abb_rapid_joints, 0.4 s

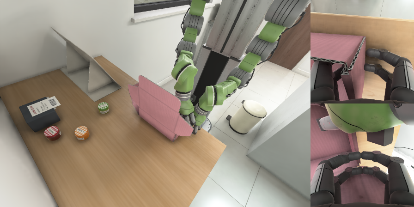R joints -26 23 23 61 157 108 90, 590 108 97, 18 32 -93, 9 94 34, 0, tips 18 -8 130, 18 5 130, -18 7 130, -18 -6 130. L joints -7 -1 22 84 150 119 57, 503 103 7, 12 -19 -97, 4 98 -19, 12, tips 18 15 129, 18 -13 129, -18 -12 130, -18 11 129. Torso joints 736. Base. Camera 981 202 619, -59 -37 -72, -63 77 11
T_ROB_R: MoveAbsJ [-26.0,23.2,22.9,60.9,157.3,108.3,89.8], vmax, fine, tool0;
T_ROB_R: g_MoveTo 0.0;
T_ROB_R: Set_thumb [18.3,-8.3,130.2];
T_ROB_R: Set_index [18.4,4.7,130.2];
T_ROB_R: Set_middle [-18.4,6.5,130.2];
T_ROB_R: Set_ring [-18.4,-6.3,130.0];
T_ROB_L: MoveAbsJ [-6.7,-1.0,21.6,84.2,150.0,119.1,56.7], vmax, fine, tool0;
T_ROB_L: g_MoveTo 11.6;
T_ROB_L: Set_thumb [18.3,14.5,129.1];
T_ROB_L: Set_index [18.4,-13.1,128.9];
T_ROB_L: Set_middle [-18.4,-11.7,129.6];
T_ROB_L: Set_ring [-18.4,11.1,129.2];
Set_torso [736.3];
Set_base [0.0,0.0,0.0];

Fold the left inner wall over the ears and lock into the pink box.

T_ROB_R: MoveAbsJ [-25.9,23.3,21.1,60.1,158.9,105.0,90.7], vmax, fine, tool0;
T_ROB_R: Set_thumb [18.2,-6.3,129.3];
T_ROB_R: Set_index [18.4,2.6,129.1];
T_ROB_R: Set_middle [-18.4,4.0,128.6];
T_ROB_R: Set_ring [-18.4,-4.2,129.0];
T_ROB_L: MoveAbsJ [-6.7,-0.9,21.5,84.0,150.2,118.9,56.7], vmax, fine, tool0;
T_ROB_L: g_MoveTo 11.4;
T_ROB_L: Set_thumb [18.3,14.6,129.1];
T_ROB_L: Set_index [18.4,-13.1,129.1];
T_ROB_L: Set_middle [-18.4,-8.6,128.4];
T_ROB_L: Set_ring [-18.4,8.2,128.2];
Set_base [0.0,0.1,0.0];
